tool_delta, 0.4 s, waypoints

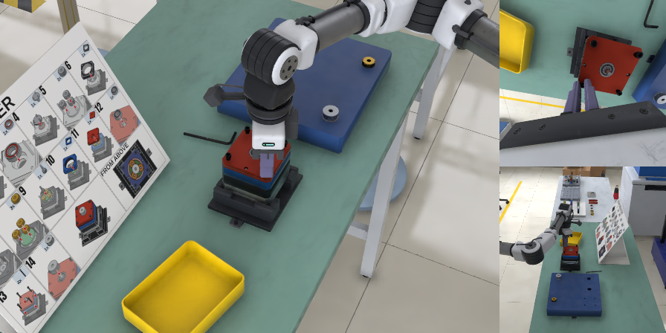R 33 906 840, 0 100 -1, 1 1 100, 8. Camera 1024, 0 73 68, 100 -1 0

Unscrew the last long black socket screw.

R500500501500500427515
